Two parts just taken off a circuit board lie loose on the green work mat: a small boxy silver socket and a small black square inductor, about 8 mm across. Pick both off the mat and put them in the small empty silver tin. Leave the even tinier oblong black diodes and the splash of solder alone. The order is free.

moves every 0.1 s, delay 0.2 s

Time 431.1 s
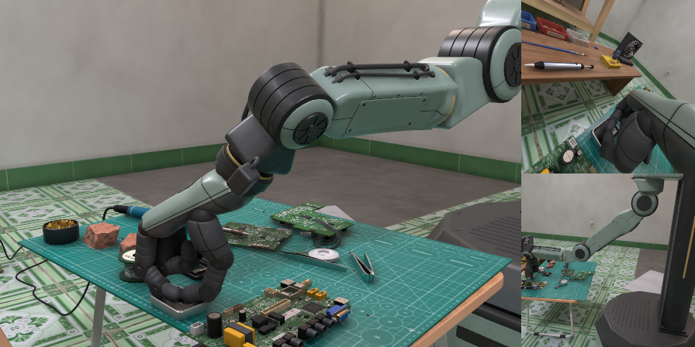C512 R477569392500600500407500536000t522546629i525566631m508553578r487550569e575502436

Rt500499500i500501500
hold
Rt500498500i500502500
Rt500496500i499505500m500499505r500499504
Rt500497500m500499507r500499506
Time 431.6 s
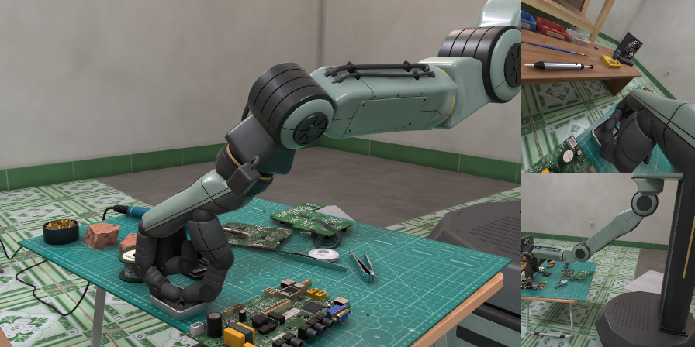C512 R477569392500600500407500536000t522545629i525566631m508553578r487550569e575502436

Rr500499506
hold
hold
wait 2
R500496500
R499491502t500499500i500501500
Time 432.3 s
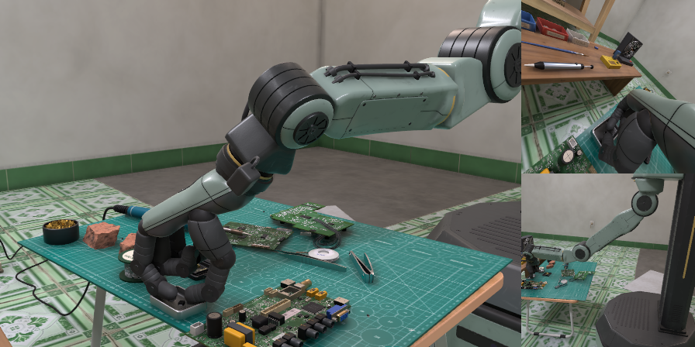C512 R477569392500600500407500536000t522542629i524571631m508552585r487549576e575502436

R497486508500500501500t500496500i500504500m500500502r500499502
R495484516499500502500t500494499i499506499m500500503r500499503
R493485523497501507500
R493487529495502513500t500497500m500501502r500500502
R494491529494502516500
